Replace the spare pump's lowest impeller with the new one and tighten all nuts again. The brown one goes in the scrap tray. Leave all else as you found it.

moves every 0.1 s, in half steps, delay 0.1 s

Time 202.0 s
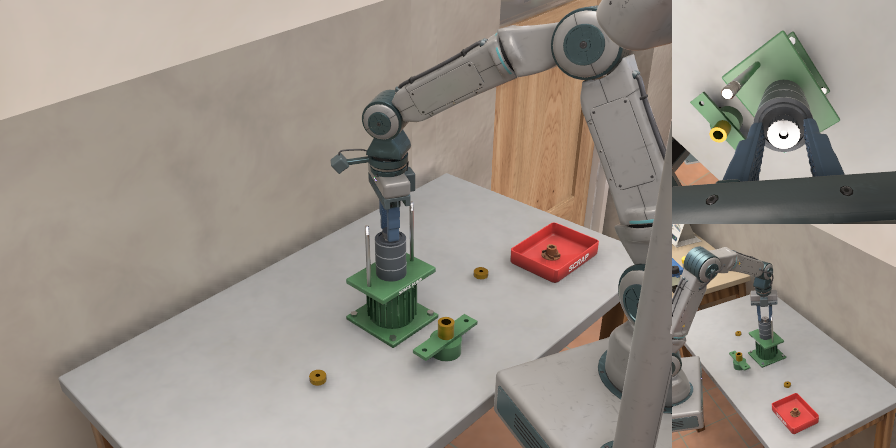C531 R514685554500600500468500595035e585588520

R500498500500382500500
R502500501500382500500e519512533
R502500501500380500500
R500500500500380500500
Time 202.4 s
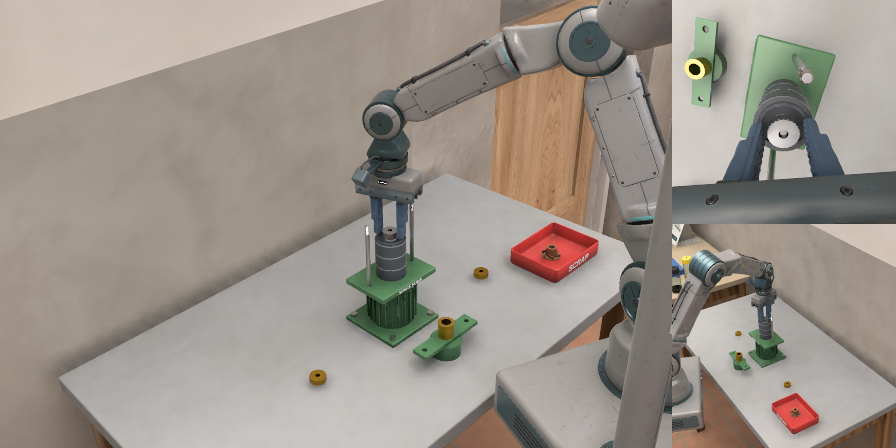C531 R514685554500600500408500539035e588590525

R500500500500388500465
R500500500499428502500
hold
R500500500500496500500
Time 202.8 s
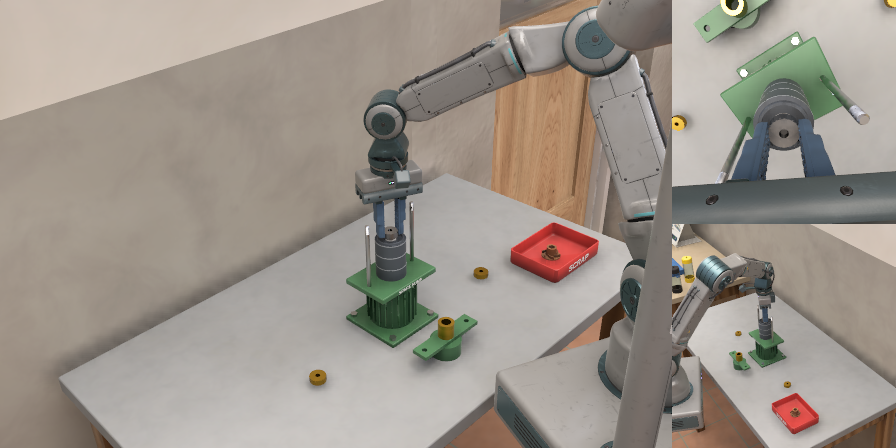C531 R514685554500600500405500468025e592593531

R500500500500508500500
R500500500500548500500
R500500500500594500500
R500500500500618500500
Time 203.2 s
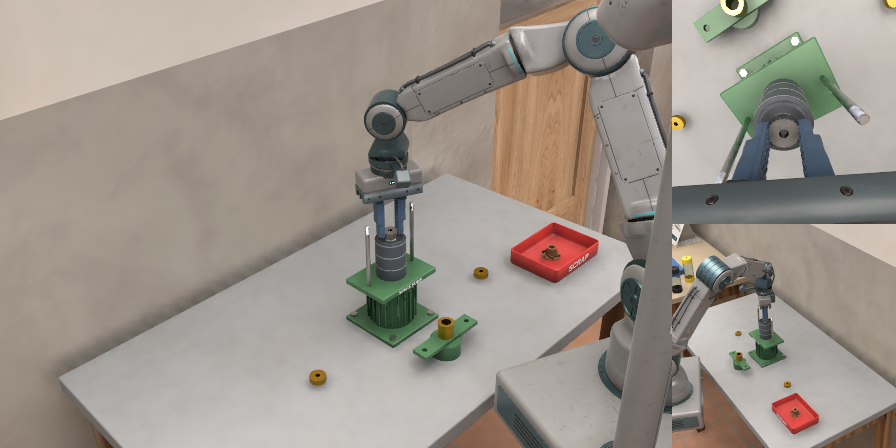C531 R514685554500600500403500478025e591592530

R500500500500622500500
R500500500500624500500
R500502500500624500500
R498502499498624499500
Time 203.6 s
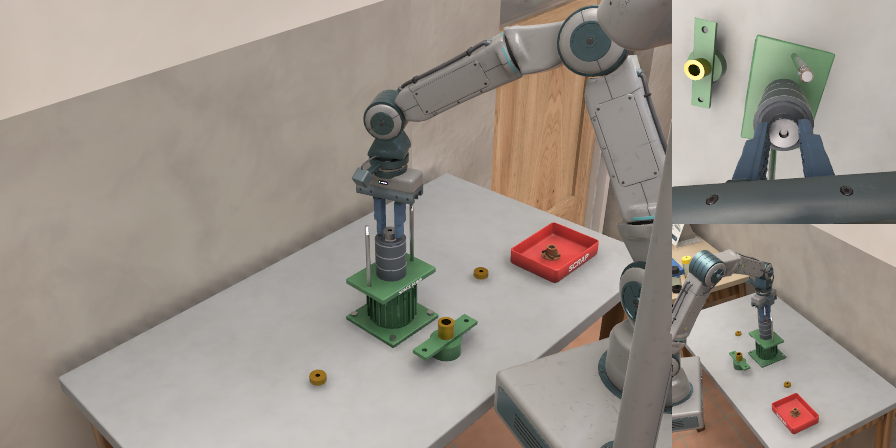C531 R514685554500600500419500559025e587589523

R498502499498622499500
R498502499500622500500
R498502499500622500500
R498502499498624499500
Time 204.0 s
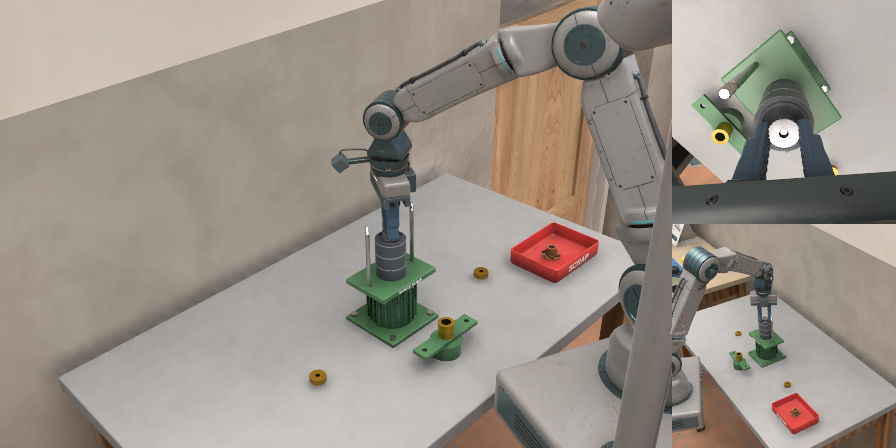C531 R514685554500600500493500600025e584588518

R498502501498624499500
R498502501500624500500
R498502501500622500500
R498502501500622500500
